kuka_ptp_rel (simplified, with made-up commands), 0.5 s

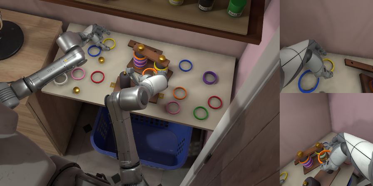R joints 12 13 -27 119 -16 -80 97, 624 -158 169, 51 47 -72, 65 -76 -3, 38, tips 12 11 134, 16 83 135, 7 47 77, -11 43 68. L joints 26 12 -25 74 5 -41 82, 772 123 30, 33 -61 -72, -86 -50 3, 45, tips 12 -8 134, 16 -93 136, 7 -47 80, -11 -44 71. Torso joints 862. Base. Camera 13 -385 1287, 41 18 -89, 44 -90 2

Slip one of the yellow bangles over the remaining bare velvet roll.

R: PTP_REL {A1 -3.19, A2 0.06, A3 -0.98, A4 -5.23, A5 -2.16, A6 7.71, A7 2.47}
R: GRIP(34.4)
L: PTP_REL {A1 0.01, A2 0.02, A3 0.00, A4 0.09, A5 0.02, A6 -0.09, A7 0.00}
L: GRIP(45.3)
